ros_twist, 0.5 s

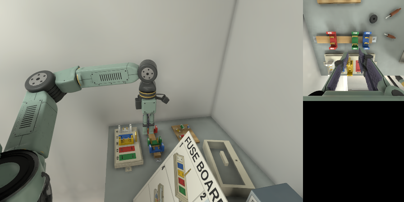R 654 125 107, 0 0 -100, -42 -91 0, 29. Base. Camera 336 -334 524, 53 71 -46, 81 -59 2

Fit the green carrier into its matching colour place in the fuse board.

twist: {linear: {x: 0.042, y: -0.029, z: -0.067}, angular: {x: 0.00, y: 0.00, z: 0.00}}
gripper: {position: 0.029}
cmd_vel: {linear: {x: 0.000, y: 0.000}, angular: {z: 0.000}}
